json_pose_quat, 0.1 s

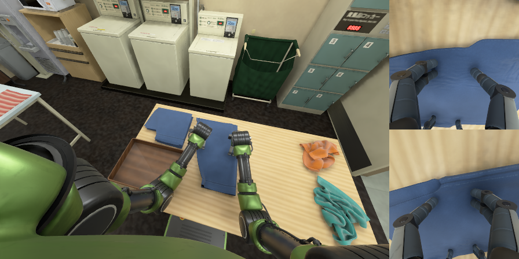R 565 -105 821, 0 0 -100, -100 6 0, 61, tips 0 -40 146, 12 39 147, -12 39 147. L 565 85 821, 0 0 -100, 100 5 0, 62, tips 0 40 145, 12 -39 146, -12 -39 146. Base. Head 14 54. Camera 113 27 1604, 56 14 -82, 25 -97 0
{"right": {"position": [0.565, -0.105, 0.821], "rotation": [0.001, 0.687, -0.727, -0.001], "gripper": 0.061, "thumb": [0.000, -0.040, 0.146], "index": [0.012, 0.039, 0.147], "middle": [-0.012, 0.039, 0.147]}, "left": {"position": [0.565, 0.085, 0.821], "rotation": [0.001, 0.690, 0.724, 0.001], "gripper": 0.062, "thumb": [0.000, 0.040, 0.145], "index": [0.012, -0.039, 0.146], "middle": [-0.012, -0.039, 0.146]}, "base": [0.000, 0.000, 0.000], "head": [0.249, 0.950]}

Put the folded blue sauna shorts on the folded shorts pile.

{"right": {"position": [0.565, -0.105, 0.820], "rotation": [0.003, 0.687, -0.727, -0.003], "gripper": 0.060, "thumb": [0.000, -0.037, 0.146], "index": [0.012, 0.036, 0.147], "middle": [-0.012, 0.036, 0.147]}, "left": {"position": [0.565, 0.085, 0.820], "rotation": [0.000, 0.690, 0.724, -0.001], "gripper": 0.061, "thumb": [0.000, 0.038, 0.145], "index": [0.012, -0.036, 0.146], "middle": [-0.012, -0.037, 0.146]}, "head": [0.251, 0.950]}
